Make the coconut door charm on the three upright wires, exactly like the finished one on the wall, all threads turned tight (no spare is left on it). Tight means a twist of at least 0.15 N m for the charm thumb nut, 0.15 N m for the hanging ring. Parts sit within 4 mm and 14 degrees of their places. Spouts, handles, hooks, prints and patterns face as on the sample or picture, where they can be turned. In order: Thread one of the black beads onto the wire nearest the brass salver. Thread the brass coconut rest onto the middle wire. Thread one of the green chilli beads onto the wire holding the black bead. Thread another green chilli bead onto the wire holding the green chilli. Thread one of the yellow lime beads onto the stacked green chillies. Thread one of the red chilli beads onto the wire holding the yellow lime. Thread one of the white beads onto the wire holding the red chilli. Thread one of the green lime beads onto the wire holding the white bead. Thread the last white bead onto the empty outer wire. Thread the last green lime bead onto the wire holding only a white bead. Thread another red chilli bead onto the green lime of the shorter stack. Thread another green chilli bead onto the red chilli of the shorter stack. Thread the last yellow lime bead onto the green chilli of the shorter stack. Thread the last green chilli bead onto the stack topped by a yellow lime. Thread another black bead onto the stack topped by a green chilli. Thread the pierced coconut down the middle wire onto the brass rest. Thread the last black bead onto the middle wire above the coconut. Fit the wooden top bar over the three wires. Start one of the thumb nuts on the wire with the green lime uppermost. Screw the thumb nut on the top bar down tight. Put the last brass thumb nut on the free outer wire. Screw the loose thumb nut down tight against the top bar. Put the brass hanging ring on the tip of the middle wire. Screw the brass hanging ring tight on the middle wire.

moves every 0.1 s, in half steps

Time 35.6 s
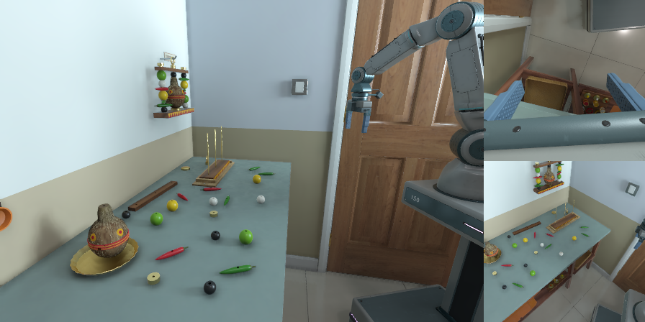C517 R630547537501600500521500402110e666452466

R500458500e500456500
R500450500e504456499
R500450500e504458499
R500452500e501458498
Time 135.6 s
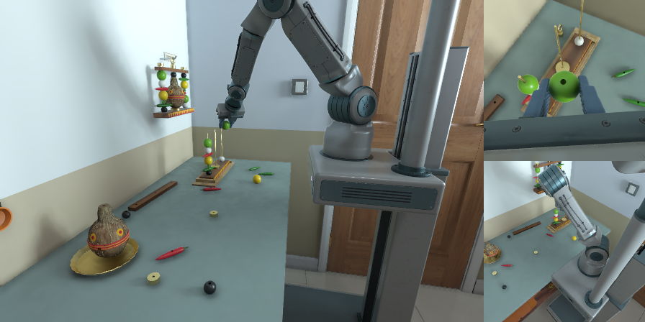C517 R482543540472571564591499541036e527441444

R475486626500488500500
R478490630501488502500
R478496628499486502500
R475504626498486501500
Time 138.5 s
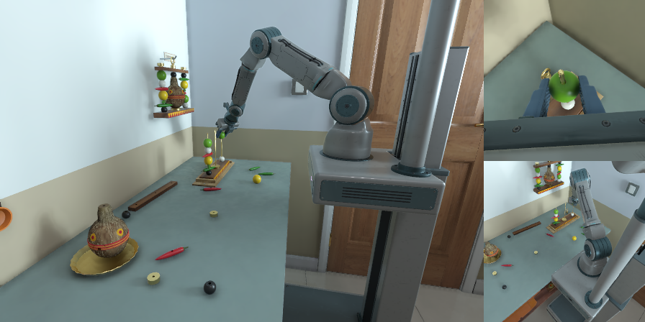C517 R472569593460571558582500557036e522464503

R500596500
R500592500e465572508
R500574500e476560509
R502550499e485540505
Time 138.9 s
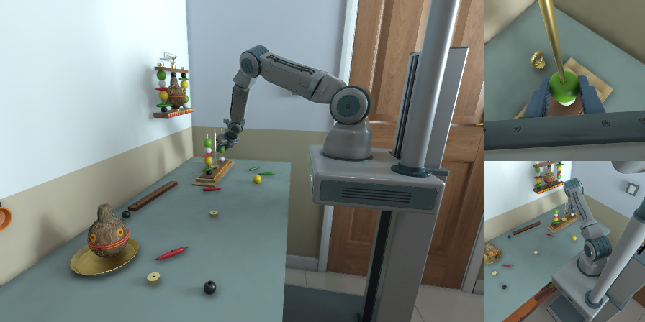C517 R472586593460571558582499557036e514479504

R499524498e492520500
R500506500e498506501
Re500500500
hold
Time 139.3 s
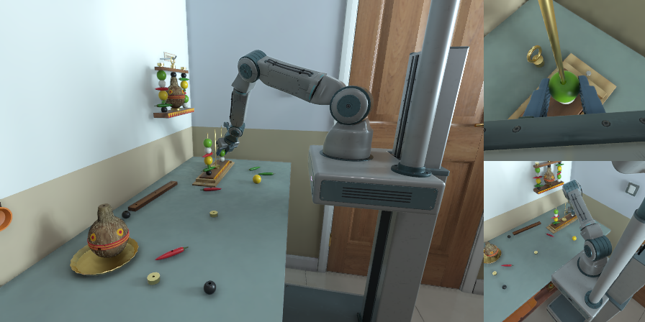C517 R472591593460571558582499557036e513482504

R500500500500500500518
hold
hold
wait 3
R512482484
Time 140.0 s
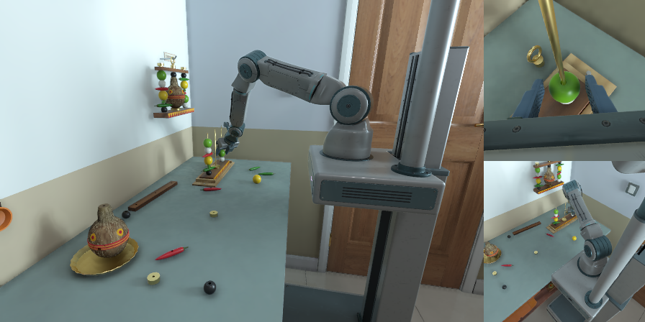C517 R472591593460571558582500557054e513482504

R525464463500498500500
R541448434498492499500
R555450411495484497500
R563470389492470494500
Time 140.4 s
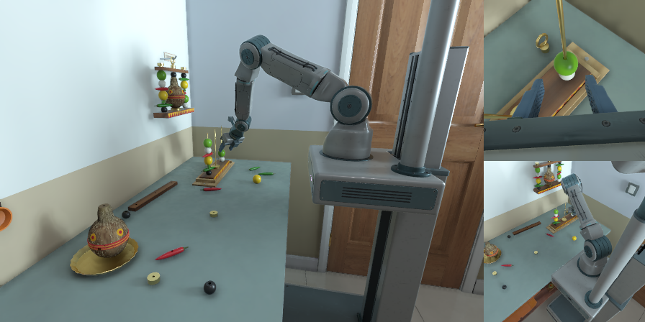C517 R480582580457572555579500562054e516468497

R560496373491456490500
R547514363488446487500
R528522356487442485500
R499528356489442484500e507480483
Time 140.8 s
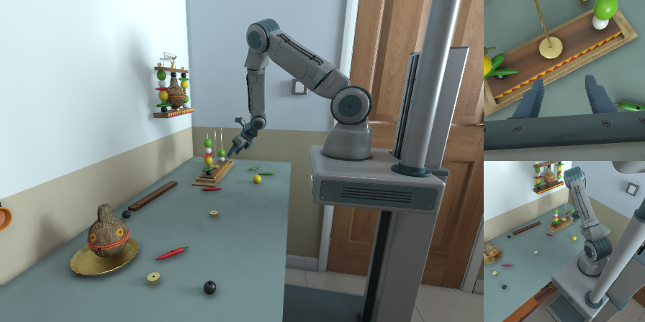C517 R490583552448579532552500586054e521457493

R472534358493442483500e492492473
R451538362495444483500
R438540370495446483500
R432540383497448484500
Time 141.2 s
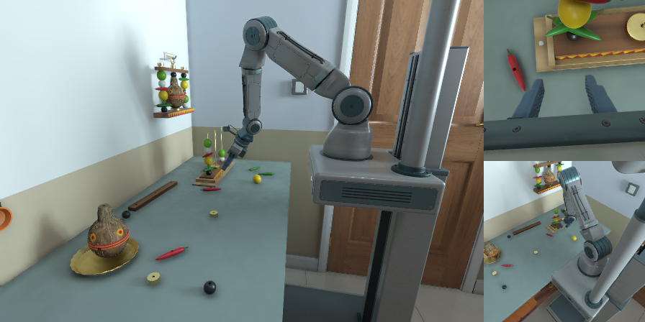C517 R481590522451587507513500599054e517458486

R433538395498454486500
R444530419498464488500
R459520447500474492500
R479510477
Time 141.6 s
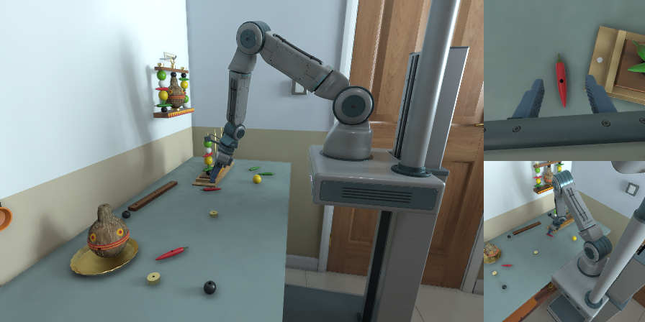C517 R469597505459591494485500599054e512462481

R493502492500496500500
hold
hold
R501520502500502500478
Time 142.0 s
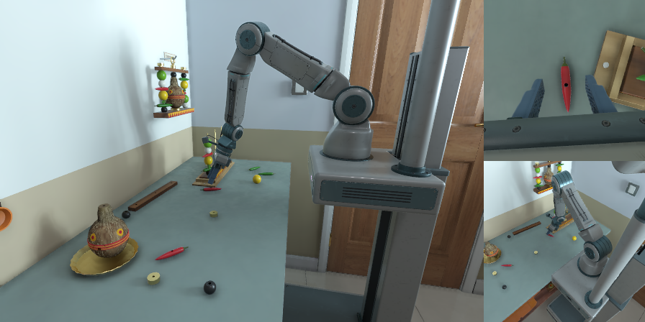C517 R469597504459591493483500599054e512462480

R500542500
R499550498
R500542500
R501524502
